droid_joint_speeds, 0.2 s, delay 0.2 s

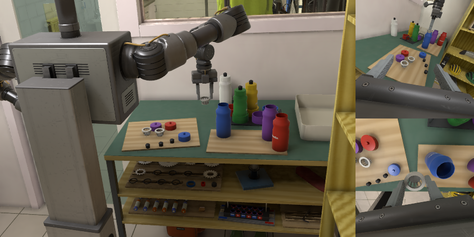R joints 106 42 -120 101 -69 8 -51, 524 -339 214, 0 0 -100, 32 -95 -1, 47. L joints 51 57 -117 132 34 -8 -143, 379 113 201, 50 -85 -18, -86 -51 -1, 95. Torso joints 926. Base. Camera -1026 -658 830, 87 26 -41, 25 -97 -7

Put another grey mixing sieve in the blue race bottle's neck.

[0.00, 0.10, -0.06, -0.27, 0.01, 0.08, -0.38, 0.60, 0.00, 0.00, 0.00, 0.00, 0.00, 0.00, 0.00, 0.13, 0.000, 0.000, 0.000, 0.00]
